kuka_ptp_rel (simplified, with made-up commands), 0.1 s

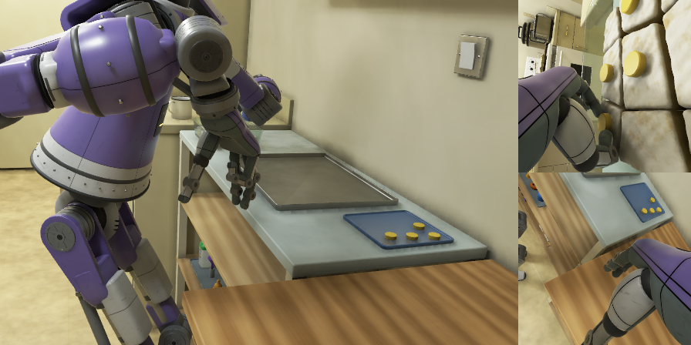R joints 139 118 -107 133 99 -88 -37, 236 -383 178, -15 -21 -97, 56 79 -26, 96, tips 15 -12 123, 23 106 124, 6 106 125, -10 40 66. L joints 63 28 94 74 -95 -99 40, 57 592 34, -19 -54 -82, 94 -34 0, 10, tips 17 -29 106, 18 -64 107, 6 -44 67, -10 -41 60. Torso joints 478. Base. Camera 360 -1107 441, -8 95 -29, 99 11 7

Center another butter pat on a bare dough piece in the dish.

L: GRIP(13.6)
L: SET_thumb({thumb_x -0.1, thumb_y 0.9, thumb_z -0.1})
L: SET_index({index_x -0.6, index_y -1.6, index_z -0.3})
